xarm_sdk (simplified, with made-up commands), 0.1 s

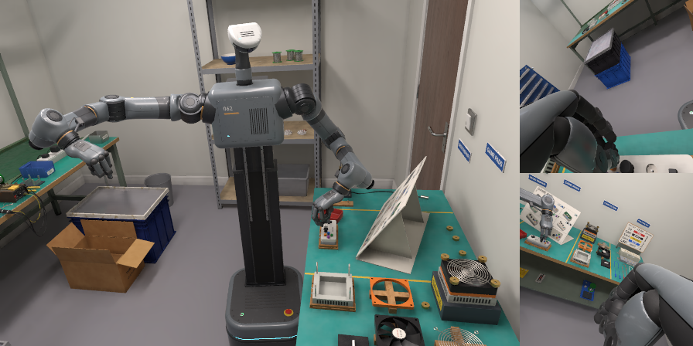R 501 -418 435, -12 15 -98, 43 90 8, 0, tips 24 44 80, 24 48 124, 6 44 75, -13 40 67. L 303 270 95, 2 -5 -100, -35 93 -6, 8, tips 17 -34 123, 25 -59 124, 6 -59 124, -14 -43 57. Base. Camera 1527 119 910, -90 -5 -44, -2 100 -8
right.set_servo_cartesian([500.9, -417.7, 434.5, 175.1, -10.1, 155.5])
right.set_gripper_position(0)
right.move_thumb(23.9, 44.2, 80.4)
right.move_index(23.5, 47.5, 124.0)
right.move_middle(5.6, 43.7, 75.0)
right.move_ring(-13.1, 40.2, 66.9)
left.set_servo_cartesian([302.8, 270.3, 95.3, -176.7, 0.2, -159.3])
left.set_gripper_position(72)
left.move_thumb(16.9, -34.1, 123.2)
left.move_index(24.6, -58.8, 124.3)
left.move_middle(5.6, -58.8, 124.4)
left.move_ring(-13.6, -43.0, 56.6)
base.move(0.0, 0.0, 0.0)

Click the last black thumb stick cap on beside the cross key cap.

right.set_servo_cartesian([500.6, -417.7, 434.6, 175.1, -10.1, 155.5])
right.move_thumb(23.1, 43.6, 80.3)
right.move_index(23.8, 46.7, 123.9)
right.move_middle(5.6, 44.0, 75.8)
right.move_ring(-13.0, 40.2, 66.8)
left.set_servo_cartesian([302.9, 270.3, 92.3, -176.7, 0.3, -159.2])
left.set_gripper_position(0)
left.move_thumb(17.9, -43.1, 120.5)
left.move_index(24.6, -53.7, 122.6)
left.move_middle(5.6, -54.1, 122.5)
left.move_ring(-13.5, -43.1, 56.6)
